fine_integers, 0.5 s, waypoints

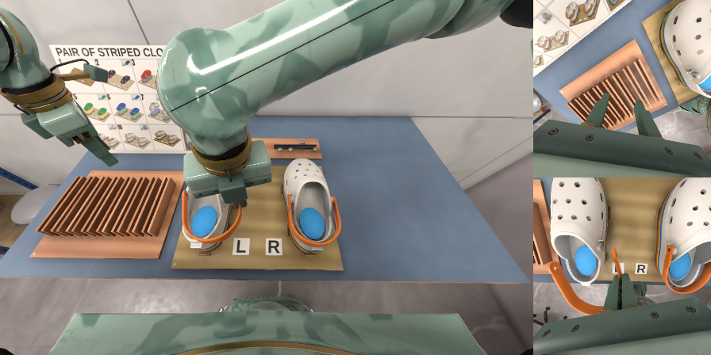R 334 52 161, 0 -1 -100, 25 -97 1, 3. L 444 350 171, 0 0 -100, -71 -70 0, 44. Base. Head 0 55. Camera 180 0 456, 57 0 -82, 0 -100 0
33409,5160,16097,31059,3968,-83,322,44416,35012,17061,28961,-12154,-23,4380,0,0,0,7,9596

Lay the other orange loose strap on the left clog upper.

32920,9857,14256,31469,-72,-98,30,44422,35002,17056,28953,-12151,-15,4379,-4,0,-2,9,9596
